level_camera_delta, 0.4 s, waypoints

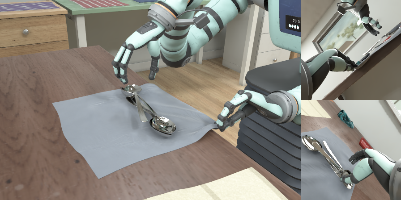R -24 226 569, -7 100 -5, -89 -8 -46, 50, tips 13 8 104, 18 71 105, 4 70 105. L 136 283 467, -77 52 -35, 46 85 25, 0, tips 7 -42 103, 20 -41 105, 3 -54 104. Base. Camera 290, 0 44 90, 100 -1 0

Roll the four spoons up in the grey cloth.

R514496529489499518499t500500500i500500500m500500500 L500500501500500500500t507487496i496511495m500502500 B500500500
